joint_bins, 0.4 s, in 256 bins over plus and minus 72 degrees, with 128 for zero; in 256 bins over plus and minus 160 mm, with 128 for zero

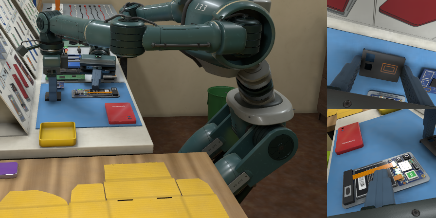R joints 71 51 -91 116 -69 22 -43, 417 -8 23, 15 89 -43, 99 -16 2, 0. L joints 91 11 -92 67 -88 88 -125, 543 35 15, -1 -1 -100, 0 -100 1, 64. Torso joints 255. Base. Camera 507 1454 487, -19 -92 -34, -98 19 5

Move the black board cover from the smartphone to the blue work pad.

128 128 128 128 128 128 128 0 128 128 128 128 128 128 128 184 128 128 128 128
